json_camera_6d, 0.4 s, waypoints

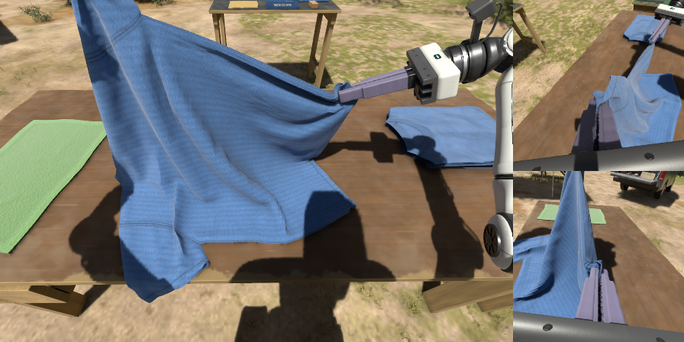R 188 -162 457, -88 12 46, 24 -73 64, 3. L -285 -277 297, 62 9 78, 58 61 -53, 3. Base. Head 0 49. Camera 1266, 0 -66 -75
{"right": {"position": [0.188, -0.162, 0.457], "rotation": [-0.413, -0.675, -0.612, 0.238, -0.728, 0.643], "gripper": 0.003}, "left": {"position": [-0.285, -0.277, 0.297], "rotation": [0.526, -0.787, -0.324, 0.585, 0.611, -0.534], "gripper": 0.003}, "base": [0.000, 0.000, 0.000], "head": [0.000, 0.850]}

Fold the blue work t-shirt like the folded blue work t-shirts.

{"right": {"position": [0.190, -0.163, 0.447], "rotation": [-0.409, -0.673, -0.615, 0.238, -0.730, 0.641], "gripper": 0.000}, "left": {"position": [-0.283, -0.273, 0.295], "rotation": [0.595, -0.752, -0.283, 0.578, 0.646, -0.499], "gripper": 0.000}, "base": [0.000, 0.000, 0.000], "head": [0.000, 0.850]}
